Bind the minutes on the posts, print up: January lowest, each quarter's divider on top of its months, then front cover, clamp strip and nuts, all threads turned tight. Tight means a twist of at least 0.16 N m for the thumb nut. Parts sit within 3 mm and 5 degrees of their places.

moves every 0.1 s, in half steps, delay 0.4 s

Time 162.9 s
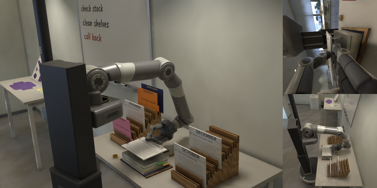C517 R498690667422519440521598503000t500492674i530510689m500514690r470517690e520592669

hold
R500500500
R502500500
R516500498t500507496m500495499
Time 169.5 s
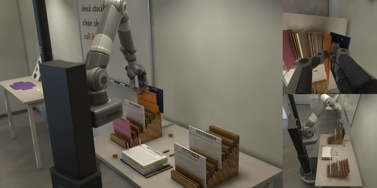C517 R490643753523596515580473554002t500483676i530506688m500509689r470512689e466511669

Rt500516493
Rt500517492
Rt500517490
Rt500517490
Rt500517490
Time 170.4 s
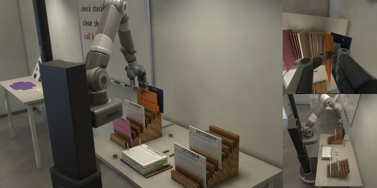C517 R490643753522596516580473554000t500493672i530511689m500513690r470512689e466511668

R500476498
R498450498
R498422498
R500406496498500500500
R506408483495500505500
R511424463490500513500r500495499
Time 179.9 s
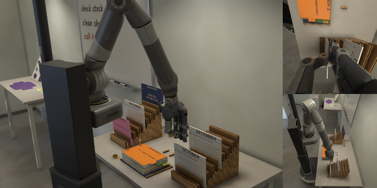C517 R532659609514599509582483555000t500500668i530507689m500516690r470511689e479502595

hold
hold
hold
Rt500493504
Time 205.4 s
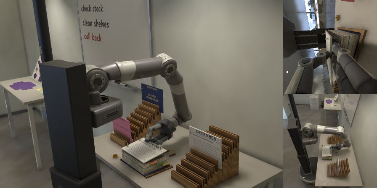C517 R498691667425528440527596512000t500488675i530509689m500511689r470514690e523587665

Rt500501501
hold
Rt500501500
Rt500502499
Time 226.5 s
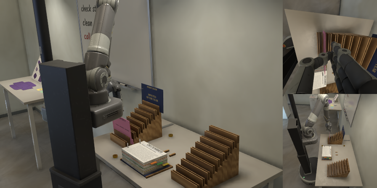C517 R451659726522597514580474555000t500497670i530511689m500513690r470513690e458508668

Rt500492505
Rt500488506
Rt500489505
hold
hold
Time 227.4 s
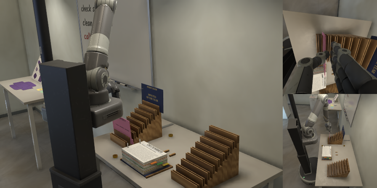C517 R450660727523596516579472554001t500487676i530511689m500511689r470513690e455509670

R497504490500504500500
R494510483500506500500
R494518487500504500500
R497524494
R500526498
R500526500
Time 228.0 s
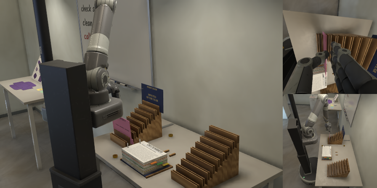C517 R450661726523596515580472553002t500486676i530511689m500511689r470513690e455509670

R500526500
R504526502500498500500
R505524505500496500500
R507520505500494500500
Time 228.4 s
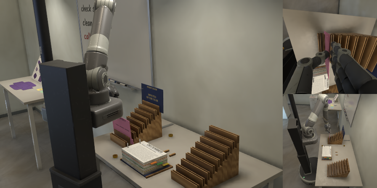C517 R449666724523596515581472552002t500486676i530511689m500511689r470513690e453511674

R506510503
R502502500
hold
hold
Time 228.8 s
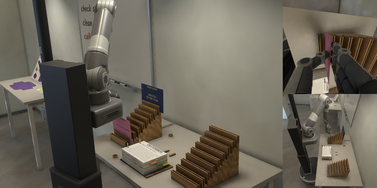C517 R450672725523596515580472554002t500486676i530511689m500511689r470513690e453515679

Rt500512495
Rt500517491
Rt500516492
Rt500517490
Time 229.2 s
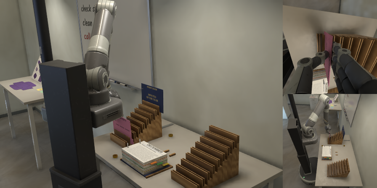C517 R450673725523596515579472555002t500486676i530511689m500511689r470513690e453516680

Rt500517490
Rt500516490
Ri500495499m500496499r500496499
Rt500514491m500495499
Rt500513492
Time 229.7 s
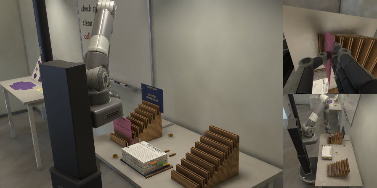C517 R450673725523596515579473555000t500494672i530514690m500513690r470515690e453516680

hold
hold
R498498498
R496498498
hold
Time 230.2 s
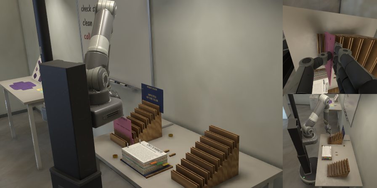C517 R450673725523596515579473554000t500496671i530515690m500515690r470514690e453516680

hold
hold
R500478500
R500452500
R500426498
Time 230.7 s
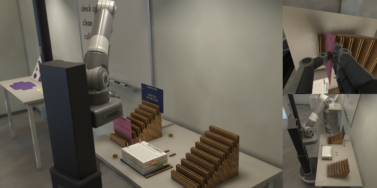C517 R450673725523596515579473554000t500496671i530515690m500515690r470514690e453516679

R505414495
R519432478493500509500
R535458458486500518500e538472436
R547476449483500524500e539482444
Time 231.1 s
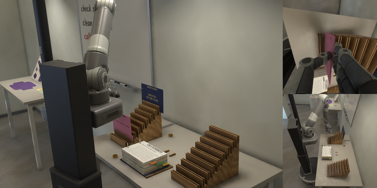C517 R450665725523596515579472554000t500496671i530515690m500515690r470514690e453512675

R547484447483500526500e542490453
R547486445481500526500e545496461
R549488442480500528500e548500468
R549492442480502530500e556506473
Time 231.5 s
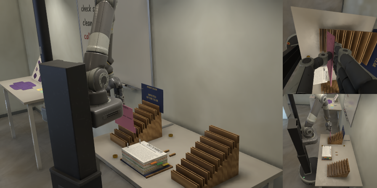C517 R453653720517598511581480556000t500496670i530515690m500515690r470515690e458503660

R552494440478502530500e563516478
R549496442478500530500
R547500445480500530500
R545506447480500530500
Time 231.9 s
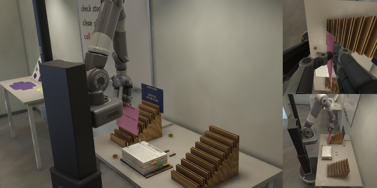C517 R465649706494600496582507557000t500496670i530515690m500515690r470516690e467501650

R545510449478500530500
R542514453478500528500
R540518456478500528500
R537522460478500530500
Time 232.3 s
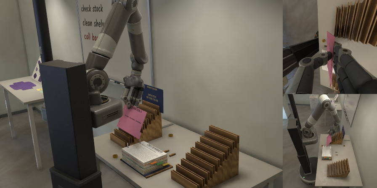C517 R474648694475595483579530554000t500496670i530515690m500515690r470516690e481505645

R535528462478500530500
R532532466478500528500
R528536469478498528500e566588520
R525540473478498530500
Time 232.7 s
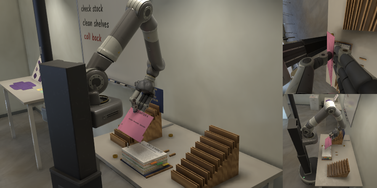C517 R483651682452582468567557546000t500496670i530515690m500515690r470516690e496515646

R527544473478500530500
R525548475478500528500
R521554474480500528500
R519558474483500526500
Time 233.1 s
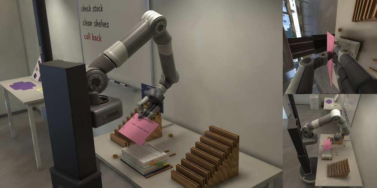C517 R490658675436563456552578536000t500497670i530515690m500515690r470516690e511533650

R519560478483498522500
R514554486488498517500
R505542493493500509500
R500526496
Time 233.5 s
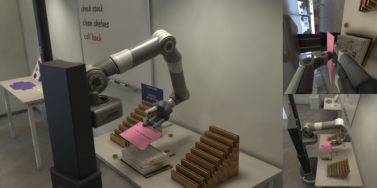C517 R495669669424539449533592522000t500497670i530515690m500515690r470516690e522556655

hold
hold
hold
hold
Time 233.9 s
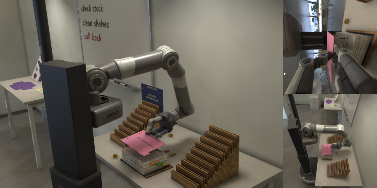C517 R498680666420526446522596515000t500497670i530515690m500515690r470516690e525576659

hold
R500508502496498500500
R500516504492496501500
R499518506494496501500
R500518504496498501500
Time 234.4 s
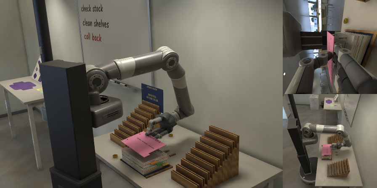C517 R498680666421527446523596515000t500497670i530515690m500515690r470516690e525577660

R500518500
R500514500
R502510502
R504508502
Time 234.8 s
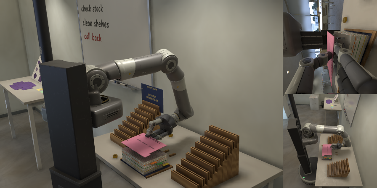C517 R498683667422525443522597512000t500497670i530515690m500515690r470516690e524581662

R504508500
R500508500i500496499
Rr500494499
R498502500500500498500i500498500
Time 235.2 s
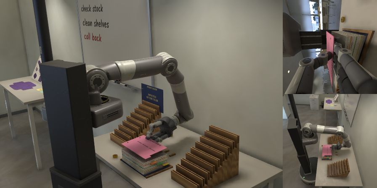C517 R498686667422524443521597511000t500497670i530514690m500515690r470516690e524585664

hold
R500500500
hold
hold
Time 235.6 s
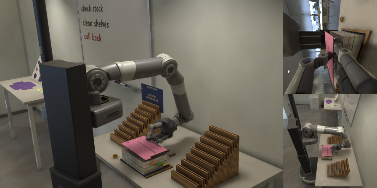C517 R498687667422523443521597511000t500497670i530512690m500515690r470518690e524587664

hold
hold
R500486498
R498472498
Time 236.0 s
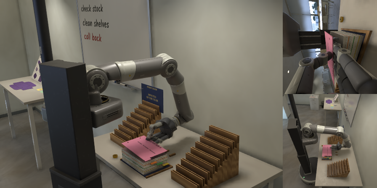C517 R498688667422524443521597511000t500497670i530513690m500515690r470519691e524587664

R499468496e505470489
R497472496
R499482496
hold
hold
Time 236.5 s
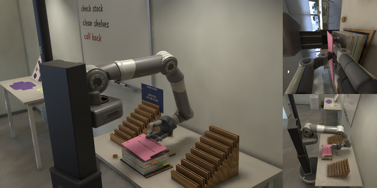C517 R498684667422524443522597511000t500497670i530513690m500515690r470519691e524584663

hold
hold
hold
hold
R500504504496502498500
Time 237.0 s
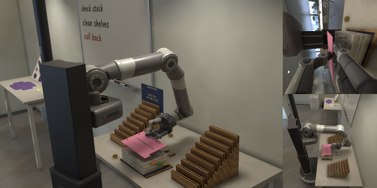C517 R497681666422524443522597511000t500497670i530513690m500515690r470518691e524580662

R499508506493502495500
R500514504492502497500
R500518502
R500520500498500498500
R502516500
R502510502
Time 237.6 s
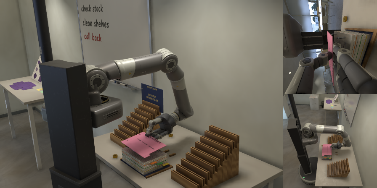C517 R497682666422524443524597508000t500497670i530513690m500515690r470519691e524581663

R504506502
R506504503
R506504503
R502504502
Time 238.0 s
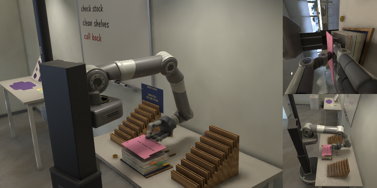C517 R498686667422524443525597506000t500497670i530513690m500515690r470519691e524585664

R498506500
hold
hold
hold
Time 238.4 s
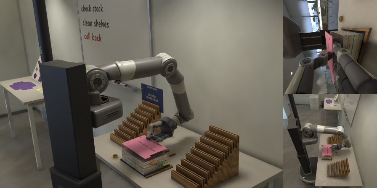C517 R498686667422524443525597506000t500496670i530513690m500515690r470519691e523586664

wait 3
R498488498
R497474496498500500500
R497470494498500502500
R497474492498500502500
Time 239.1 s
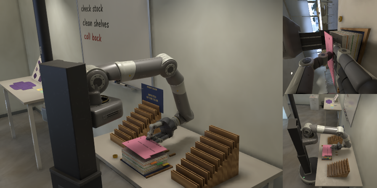C517 R498687667422524443525597506000t500496670i530513690m500515690r470519691e523587664

R497484496498500502500
hold
hold
hold
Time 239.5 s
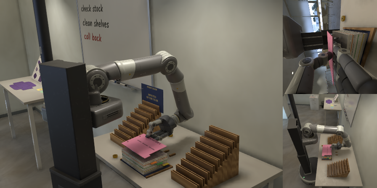C517 R498683666421523442524597505000t500497670i530513690m500515690r470519691e523583664

hold
hold
hold
R498510502500500498500
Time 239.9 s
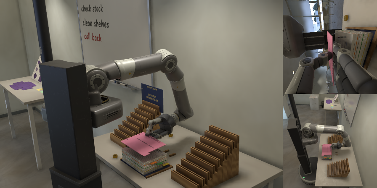C517 R497681666421522442523597505000t500497670i530513690m500515690r470519691e523581664

R498520502502500496500
R498522502
R500518500
R502512500
R506508503
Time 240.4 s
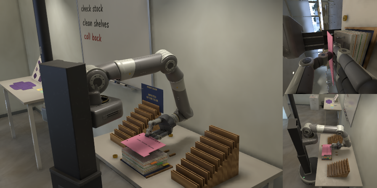C517 R497683666422522442524597505000t500497670i530513690m500515690r470519691e523582664

R507504505500500498500
R505502505
R504504502
R502506500
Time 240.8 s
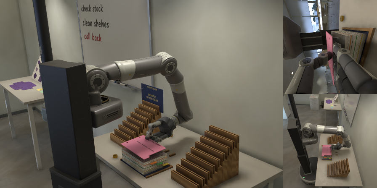C517 R497686666422523442524597505000t500497670i530513690m500515690r470519691e523585664

R502504500
hold
R502500500
hold
